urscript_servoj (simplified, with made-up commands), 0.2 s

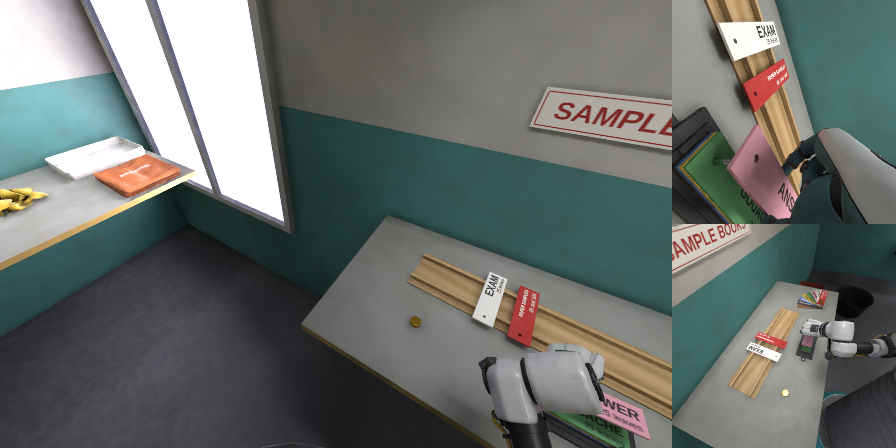R joints -10 17 125 -27 -90 10, 327 -411 90, -19 -53 -83, 93 -36 1, 29, tips 15 16 124, 16 75 125, 6 45 63, -10 43 56, -22 42 51. Torso joints 409. Base. Camera 78 8 662, 76 11 -64, 14 -99 0
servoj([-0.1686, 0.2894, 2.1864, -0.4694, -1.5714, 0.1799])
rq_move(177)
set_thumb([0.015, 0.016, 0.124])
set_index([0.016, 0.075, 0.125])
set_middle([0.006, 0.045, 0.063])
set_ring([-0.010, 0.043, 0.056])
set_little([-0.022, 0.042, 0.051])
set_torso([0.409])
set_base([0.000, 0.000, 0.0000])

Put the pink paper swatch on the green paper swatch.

servoj([-0.1876, 0.2585, 2.1532, -0.5253, -1.5519, 0.2251])
rq_move(217)
set_thumb([0.016, 0.035, 0.121])
set_index([0.017, 0.058, 0.121])
set_ring([-0.010, 0.044, 0.055])
set_little([-0.021, 0.042, 0.051])
set_base([0.000, 0.000, 0.0001])
